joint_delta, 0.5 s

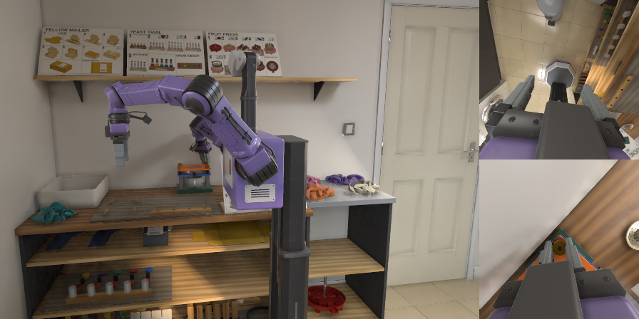R joints 121 55 -79 48 59 -71 54, 139 -888 1013, -21 -27 -94, -80 59 1, 26. L joints 145 19 51 84 -5 -104 77, 499 97 1208, 0 0 -100, 0 -100 0, 94. Torso joints 781. Base. Camera 323 1322 1417, -17 -97 -17, -98 18 0

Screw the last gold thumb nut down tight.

R474528512435496439647494 B500500500
